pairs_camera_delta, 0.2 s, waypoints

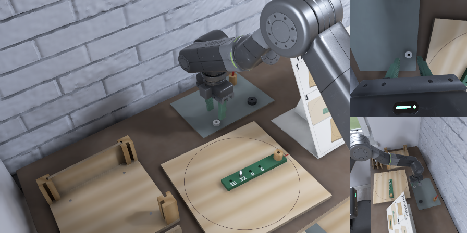R 123 -17 1116, 11 73 67, 59 50 -64, 44. Base. Camera 814, -11 -73 -67

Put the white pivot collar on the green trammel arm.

position x=+1 y=+4 z=+3 rotation rx=+0.1 ry=+0.0 rz=+0.0 | base forward=+0 left=+0 turn_left=+0.0
